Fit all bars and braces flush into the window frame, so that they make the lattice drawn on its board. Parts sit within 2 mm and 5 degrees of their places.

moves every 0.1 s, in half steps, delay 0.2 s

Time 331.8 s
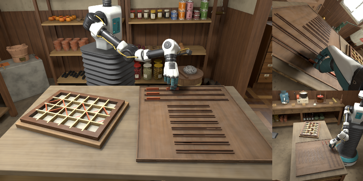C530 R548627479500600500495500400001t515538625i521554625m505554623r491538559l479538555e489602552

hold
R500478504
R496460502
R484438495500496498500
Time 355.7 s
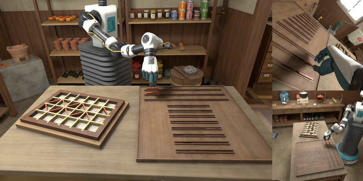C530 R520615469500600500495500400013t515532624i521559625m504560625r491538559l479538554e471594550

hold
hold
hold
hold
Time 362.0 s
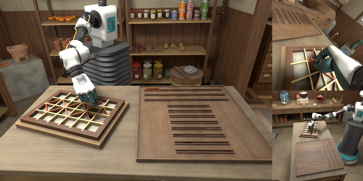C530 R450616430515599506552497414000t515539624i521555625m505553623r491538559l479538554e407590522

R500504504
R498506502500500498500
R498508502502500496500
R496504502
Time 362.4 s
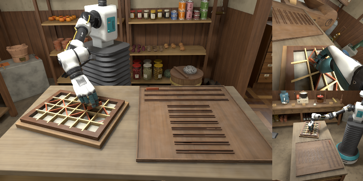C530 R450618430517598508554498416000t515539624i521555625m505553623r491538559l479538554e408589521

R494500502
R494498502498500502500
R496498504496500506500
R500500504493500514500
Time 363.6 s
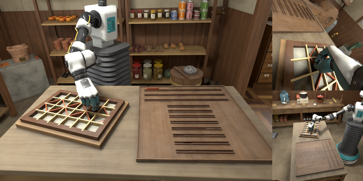C530 R450622429504600502554500416000t515539624i521555625m505553623r491538559l479538554e411593523

hold
hold
Rt501495500i500503500m500503500
Rt503497499
Ri499503500m501503500
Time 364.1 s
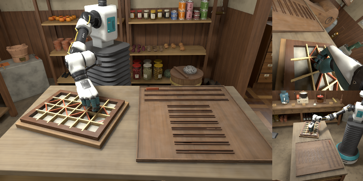C530 R450623429504600502554500416000t515539624i521555625m505553623r491538559l479538554e411593523

Rt501495500i500503500m500503500
Rt498495501i500502500m500503501
Ri500501500
Rm499501501
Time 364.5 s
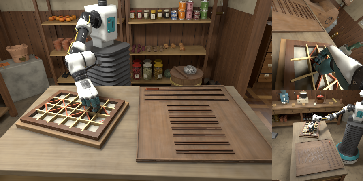C530 R450623429504600502554500416007t518536623i521559625m505557623r491538559l479538554e411593523

Rm499501501
Rt499500500m499500501
Rm499500501
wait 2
R500478504m501501501
R504462508500502500500m501502501
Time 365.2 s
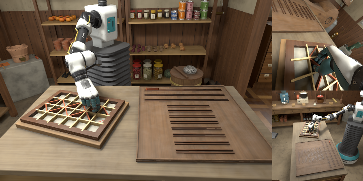C530 R450623429504600502554499416013t515532624i521560625m503559625r491538559l479538554e411593523

R527452523500508500500
R554462543500514502500m500500499
R579476560500518502500
R591488567500522502500
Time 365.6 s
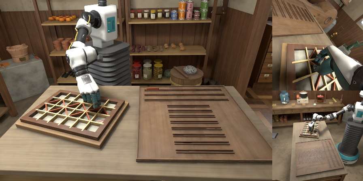C530 R452617432504600502551500414014t515532624i521560625m504560626r491538559l479538554e411593523

R593496569500522502500
R594498571500524502500
R594498571500524502500
R594496571500524502500
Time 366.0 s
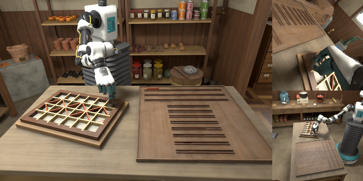C530 R469615444503600501538500408013t515532624i521560625m504559625r491538559l479538554e420601527

R593496569500522502500
R594496571500522502500
R595496569500522502500
R594496571500524502500
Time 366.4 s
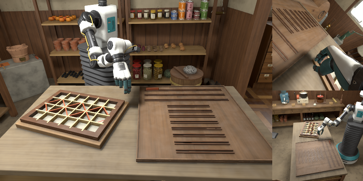C530 R488616457502600501523500403013t515532624i521560625m504559625r491538559l479538554e439607536

R592498571500524502500
R591498569500524502500
R583496560500520502500
R569496552500516502500
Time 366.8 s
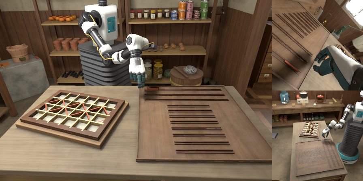C530 R506616470501600500508500400013t515532624i521560625m504559625r491538559l479538554e458607548

R554496541500514500500
R538498530500510500500
R519496517
hold
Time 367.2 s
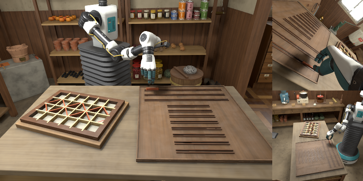C530 R519616479500600500496500400013t515532624i521560625m504559625r491538559l479538554e470603556

hold
hold
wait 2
R500510502
R500524502
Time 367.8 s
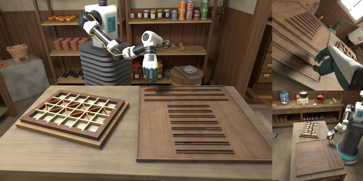C530 R520616480500600501495501400013t515532624i521560625m504559625r491538559l479538554e472602558

R498540502
R498544502498500500500
R498542502
R500530504
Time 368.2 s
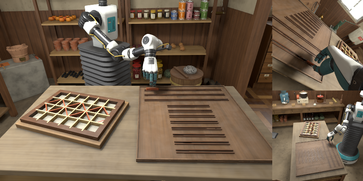C530 R520621480500600501496501400013t515532624i521560625m504559625r491538559l479538554e471603558

R500514504
R500502504
hold
hold
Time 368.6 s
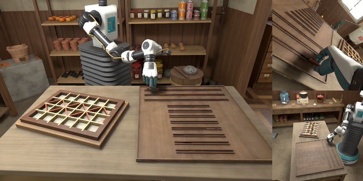C530 R520627480500600500496500400013t515532624i521560625m504559625r491538559l479538554e469606560

Rt500505501i501496500m500495499
hold
Rt500506500i500496499m500495499
Rt501509498i499494498m500495498
Rt501508498i499494498m500495498
Rt501513496m500494497
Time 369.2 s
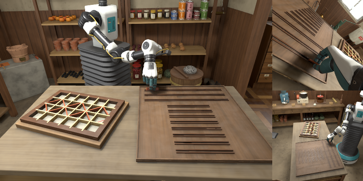C530 R520627480500600500496500400005t515536625i521556625m504555624r491538559l479538554e469607560

Rt501513496i500494498m501494497
Rt501513496
Rt501514495
Rt501515495
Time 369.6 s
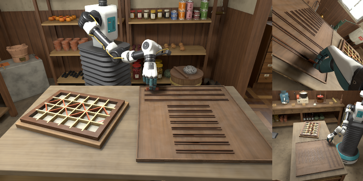C530 R520627480500600500496500400001t515538625i521554624m504554624r491538559l479538554e469607560

hold
hold
R500480502
R498460500
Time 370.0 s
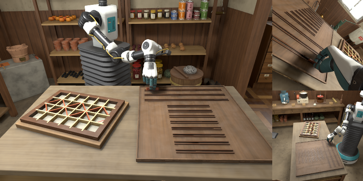C530 R520627480500600500496500400000t515539625i521554625m505554624r491538559l479538554e469607560

R491438489500494498500
R479434477502486498500
R460450454504474496500
R449476437504466494500
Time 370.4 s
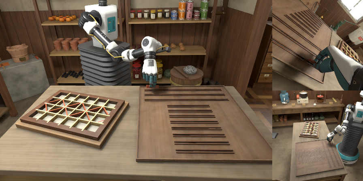C530 R520621479501600500497500400000t515539625i521555625m505554624r491538559l479538554e470605558

R440494429504462492500
R440498427504462492500
R440496429504460492500
R442494427504460492500
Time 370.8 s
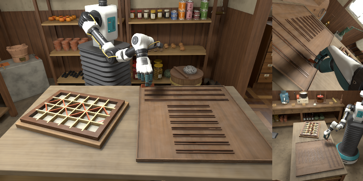C530 R511616468503600503517503401000t515539625i521555625m505554624r491538559l479538554e461603547

R442496429504462492500
R444496429502462492500
R449498437502466494500
R457496448502470494500
